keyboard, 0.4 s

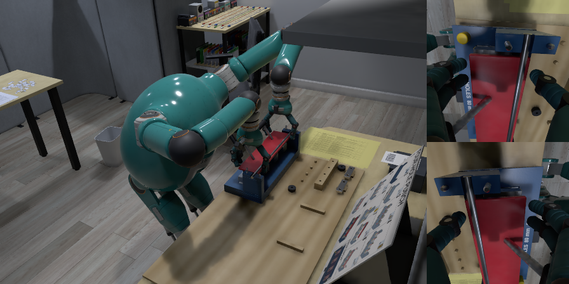R 73 733 1049, 0 100 1, -84 0 54, 81, tips 0 -51 145, 12 47 147, -12 47 147. L 201 733 1248, 1 100 0, 84 -1 -54, 81, tips 0 51 145, 12 -47 147, -12 -47 147. Base. Camera 852, -4 52 86, 100 7 0

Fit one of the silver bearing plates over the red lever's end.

R> a27 r38 s42 z10 thumb 0 2 0 L> d14 r68 s16 e6 z9 thumb 0 -2 0
